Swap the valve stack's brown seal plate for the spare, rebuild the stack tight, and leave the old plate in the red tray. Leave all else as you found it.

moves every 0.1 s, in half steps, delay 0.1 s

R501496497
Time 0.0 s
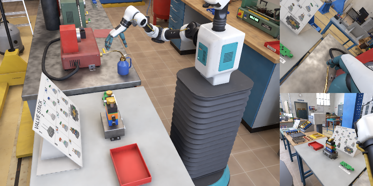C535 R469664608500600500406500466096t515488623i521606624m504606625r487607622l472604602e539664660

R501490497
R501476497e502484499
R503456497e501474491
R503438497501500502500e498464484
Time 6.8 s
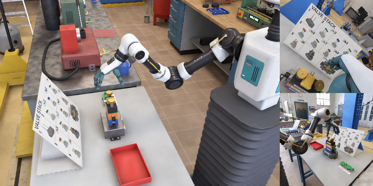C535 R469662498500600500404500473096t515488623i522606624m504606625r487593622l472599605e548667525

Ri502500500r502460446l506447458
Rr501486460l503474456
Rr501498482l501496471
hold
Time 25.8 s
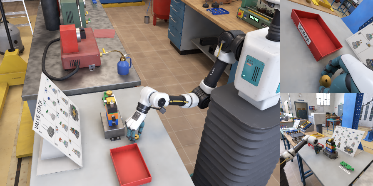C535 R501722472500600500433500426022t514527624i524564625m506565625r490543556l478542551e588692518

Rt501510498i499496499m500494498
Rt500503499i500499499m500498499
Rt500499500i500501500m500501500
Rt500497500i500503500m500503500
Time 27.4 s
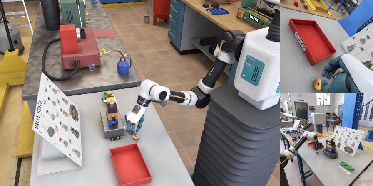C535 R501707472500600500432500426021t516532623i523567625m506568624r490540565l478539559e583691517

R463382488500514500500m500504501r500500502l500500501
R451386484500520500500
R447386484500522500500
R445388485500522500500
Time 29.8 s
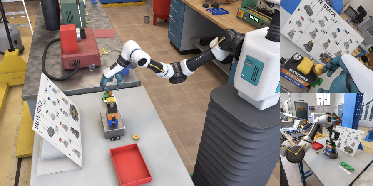C535 R471674508499600501403499475038t515521625i522576626m506572625r490540566l478539560e556671540

R520496439497498499500i501495500
R520496428i502490499
R514496430i502482499
R481496445i501485498m502490498
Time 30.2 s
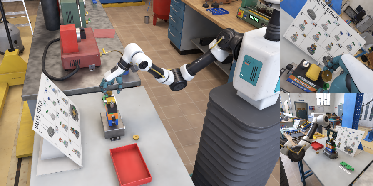C535 R473674497499600500403499475041t515521625i523572625m505581627r490540566l478539560e555674527

R438496478i501497500m501488498
R424498535i500503501m500497500
R448500582i500505501m500500501
R508498593m500502500
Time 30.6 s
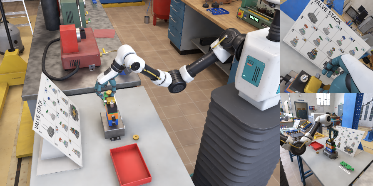C535 R463674498501600499404500474041t527515625i524571626m506571625r490540566l478539560e550669526

R556496573t490506499
R564496510t492509499
R549494454t498502499
R532494420
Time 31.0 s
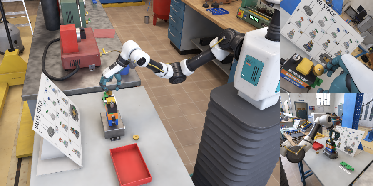C535 R471674507499600501403499475038t514522624i522577626m506572625r490540566l478539560e555671538

R521496404i501495499
R485496427t501500500i501486498
R446496465i500494499m501489498
R429494533i501499500m500497500
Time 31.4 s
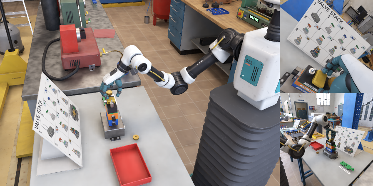C535 R469674493500600500403500474035t515522624i523571625m506573625r490540566l478539560e552672521

R451500585
R506498596i500501500
R554498576t490503500i500501500
R563498513t489509499
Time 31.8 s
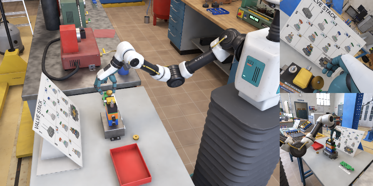C535 R467674507500600500403500474037t517519624i524572625m506572625r490540566l478539560e553669538

R549496456t497502500
R531494418
R521496404t501500500i501496500
R485496427i501486499
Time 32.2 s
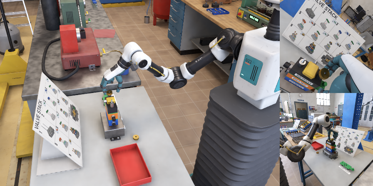C535 R472674499499600500403499475042t514521624i524576626m505581627r490540566l478539560e555674528

R446496465i500494500m501490498
R429494533i501499500m501497499
R451498585
R508498595m500501500
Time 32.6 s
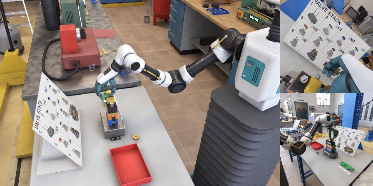C535 R463674498500600499404500473039t528518624i524571625m507572625r490540566l478539560e550669526

R554498576t490503500i500501500
R563498513t488509499
R549496456t497502500
R533494419
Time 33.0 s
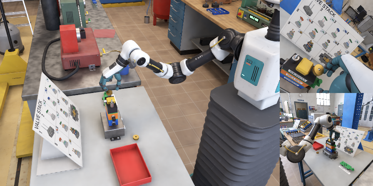C535 R471674507499600500403499475038t514521624i522577626m506572625r490540566l478539560e555671538

R522496406t501500500i501495499
R485496427t501500500i501486499m501498500
R446496465m501489498
R429494533i500499500m500496499
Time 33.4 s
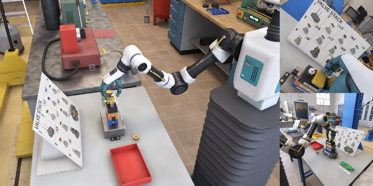C535 R469673493500600500403500474035t515521624i523571625m506573625r490540566l478539560e552672521

R449498586i500501500m500499500
R508498595i500502500
R554498574t490505500
R564496512t490510499
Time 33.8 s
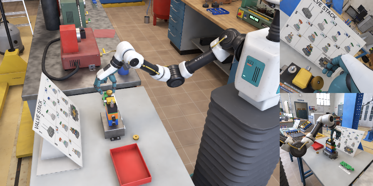C535 R467674507500600500403500474038t517519625i523572625m506572625r490540566l478539560e553669538

R549496456t497503500
R533494419t499501500
R528496406
R525496431i502486499
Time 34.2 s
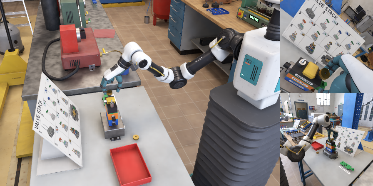C535 R472674498499600500403499475042t514522624i523576625m505582627r490540566l478539560e555674528

Rm501489498
Ri500499500m500496499
Rm500499500
Rm500501500
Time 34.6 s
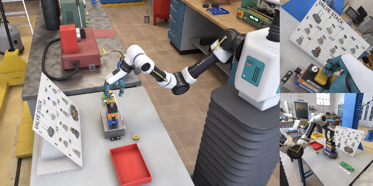C535 R475674494500600500403500474035t515522624i524571625m506571625r490540566l478539560e556675525

hold
Rm500501500
R502494495
hold
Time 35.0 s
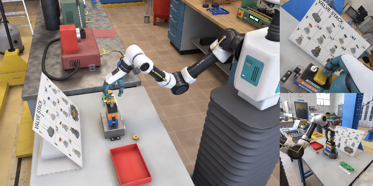C535 R474674494500600500404500474035t515522624i524572625m506572625r490540566l478539560e556675524

R501496497
hold
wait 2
R464496495
R428496497
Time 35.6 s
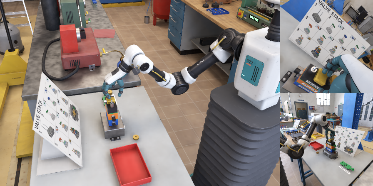C535 R474674494500600500404500474035t515522624i524572625m506572625r490540566l478539560e555674523

R421496534
R452498576
R511496592t499500500
R557496577t490504500
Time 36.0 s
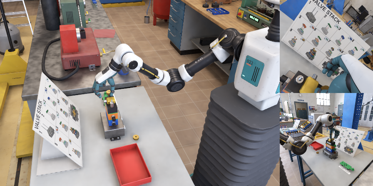C535 R463674499501600499404500474042t532515625i524572625m506572625r490540566l478539560e550668531

R562496522t487510499
R547498461t496503499
R530496420
R522496406t499500500
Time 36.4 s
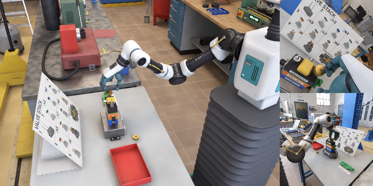C535 R471674505499600500403499475040t515522624i522580626m506572625r490540566l478539560e555672533

R485496427i501488499
R445496467i500496500m501491499
R430494535i500499500m500497499
R452498587i500501500m500499500
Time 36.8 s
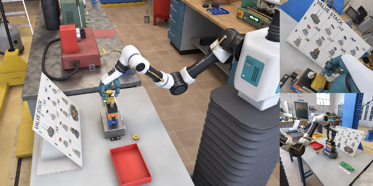C535 R466673493500600500404500474035t515522624i523571625m506572625r490540566l478539560e550670521

R508498595m500501500
R556498575t490502500
R563498515t487510499
R548496458t496503500
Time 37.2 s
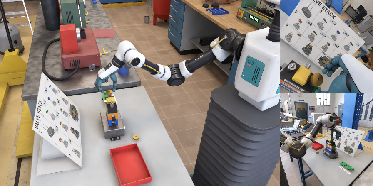C535 R468674508500600500403500474037t517520625i523572625m506572625r490540566l478539560e554670540

R532494420t498501500
R520496407
R485496427i501488499
R445496467i501496500m501491498
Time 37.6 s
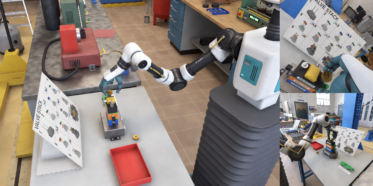C535 R472674496500600500403500474039t515521624i523573625m506577626r490540566l478539560e554674523

R430494535i500499500m500497499
R451498585i500501500m500499500
R508498595
R556498575
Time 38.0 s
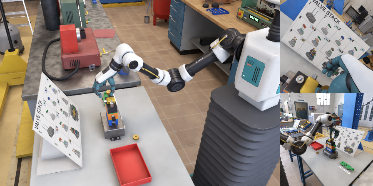C535 R462673500501600499404500474042t533514624i524572625m506572625r490540566l478539560e550668531

R564496516t485511499
R548496458t496503499
R532494420t499501500
R521496409
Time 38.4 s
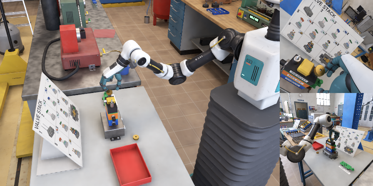C535 R471673504499600500403499475040t514522624i523582626m506572625r490540566l478539560e555672533

R485496431i501488499m501497499
R444496470t501500500i500496500m501492498
R429496533i500499500m500498499
R450500583i500501500
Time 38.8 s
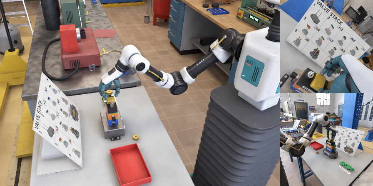C535 R466673493500600500404500474035t515522624i524571625m507572625r490540566l478539560e550670521

R508498595m500501500
R556498575t490503500i500501500m500501501
R563496515t488511499
R549496456t497503499
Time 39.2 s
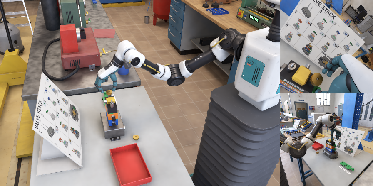C535 R468673508500600500403500474037t517520625i524572625m506572625r490540566l478539560e554669540

R532494420t498501500
R521496409
R485496431i500489499
R442496471i500497500m500492498
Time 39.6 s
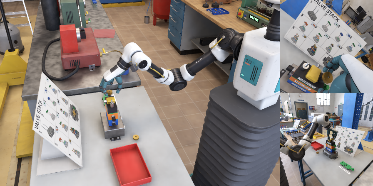C535 R472673495500600500403500474038t514522624i524573625m506576626r490540566l478539560e554674523

R428496536m500498499
R449500579i500501500
R497500570i500501500
R529502536t490504500
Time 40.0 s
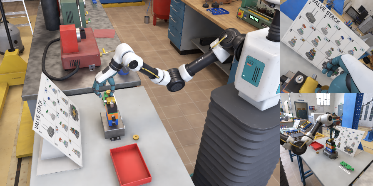C535 R462673500501600499404500474045t530512625i524572625m506572625r490540566l478539560e550668529

R532502494t489514499
R526502473t496505499
R515498473t498502499
Rt500499500
